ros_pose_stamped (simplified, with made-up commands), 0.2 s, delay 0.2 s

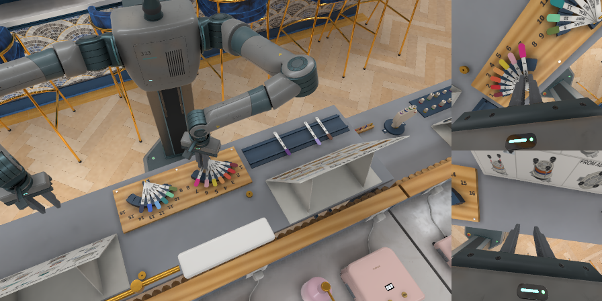R 532 -481 113, 0 0 -100, 14 -99 0, 38. L 483 54 63, 0 0 -100, -53 -85 0, 10. Base. Camera 1054 -22 1067, -51 15 -85, 27 96 1
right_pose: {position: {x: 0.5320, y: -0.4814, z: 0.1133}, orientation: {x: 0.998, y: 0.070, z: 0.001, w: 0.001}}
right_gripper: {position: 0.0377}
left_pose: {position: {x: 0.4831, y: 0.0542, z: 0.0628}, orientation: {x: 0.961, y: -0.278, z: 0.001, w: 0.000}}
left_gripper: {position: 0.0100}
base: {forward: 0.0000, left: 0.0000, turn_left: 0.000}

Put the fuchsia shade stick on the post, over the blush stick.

right_pose: {position: {x: 0.5319, y: -0.4814, z: 0.1132}, orientation: {x: 0.998, y: 0.070, z: 0.001, w: 0.001}}
left_pose: {position: {x: 0.4743, y: 0.0625, z: 0.0603}, orientation: {x: 0.961, y: -0.278, z: 0.001, w: 0.000}}
left_gripper: {position: 0.0000}
base: {forward: 0.0000, left: -0.0001, turn_left: 0.000}
